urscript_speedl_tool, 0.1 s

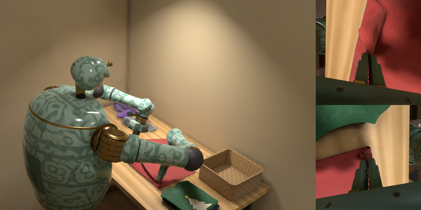R 68 992 1309, -31 92 -26, -69 -40 -60, 4. L -81 956 1560, -30 92 -25, 70 39 59, 4. Base. Camera 1041, 2 42 91, 100 -6 0

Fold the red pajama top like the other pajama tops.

speedl(in_tool([0.002, -0.035, 0.030, -0.20, 0.04, 0.02]), a=5) # right
rq_move(251) # right
speedl(in_tool([-0.005, 0.092, 0.047, 0.18, 0.03, 0.00]), a=5) # left
rq_move(242) # left
set_base([0.000, 0.000, 0.00])
